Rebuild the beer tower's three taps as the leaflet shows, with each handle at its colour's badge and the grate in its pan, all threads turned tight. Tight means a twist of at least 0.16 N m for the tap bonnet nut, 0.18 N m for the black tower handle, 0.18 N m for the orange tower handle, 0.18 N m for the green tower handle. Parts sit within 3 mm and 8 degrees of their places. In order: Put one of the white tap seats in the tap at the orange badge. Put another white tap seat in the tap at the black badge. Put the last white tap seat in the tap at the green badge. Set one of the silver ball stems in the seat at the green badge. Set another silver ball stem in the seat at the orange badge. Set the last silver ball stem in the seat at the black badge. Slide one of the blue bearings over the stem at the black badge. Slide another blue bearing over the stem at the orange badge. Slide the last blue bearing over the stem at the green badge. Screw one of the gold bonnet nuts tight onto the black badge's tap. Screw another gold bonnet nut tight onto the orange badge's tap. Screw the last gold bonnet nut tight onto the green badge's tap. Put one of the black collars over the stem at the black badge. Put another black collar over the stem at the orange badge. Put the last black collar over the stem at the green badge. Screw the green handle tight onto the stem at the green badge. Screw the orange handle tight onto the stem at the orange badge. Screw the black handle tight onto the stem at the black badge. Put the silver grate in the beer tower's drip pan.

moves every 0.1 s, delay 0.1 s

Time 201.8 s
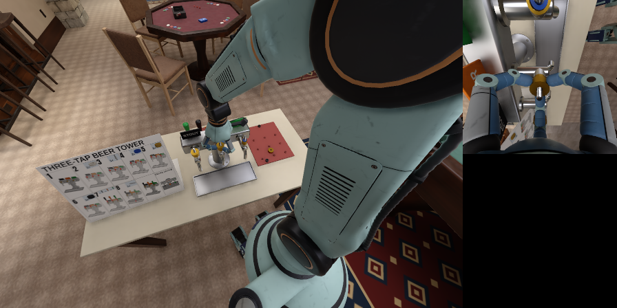C559 R489626333500600500467500406026t500478632i518510632m482511632e530509279

R500499500500556500500
R500499501500555500500
R500500501500555500500
R500500500500556500500
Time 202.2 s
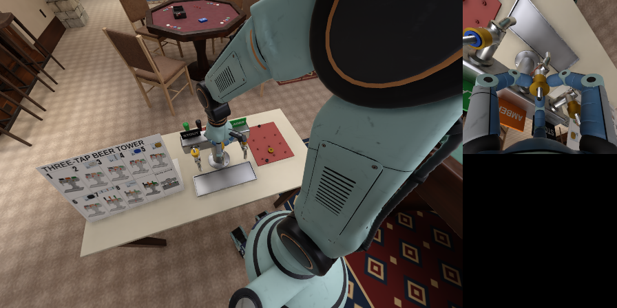C559 R489626333500600501408501460026t500479632i518510632m482511632e529509279

R500499500499555501500
R500499500499556501500
R500499500500557500500
R500499500500556500500
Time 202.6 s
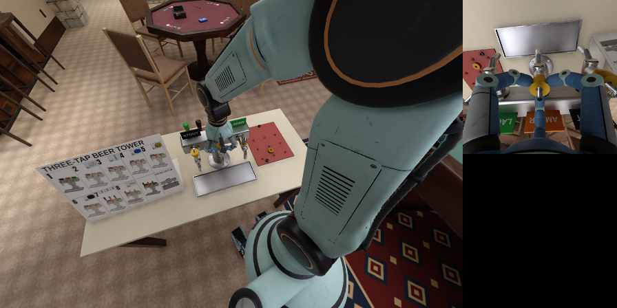C559 R489626333500600500409500541026t500479632i518510632m482510632e529509279

R501500500500556500500
R501500500500556500500
R500499500500555500500
R500499500500556500500
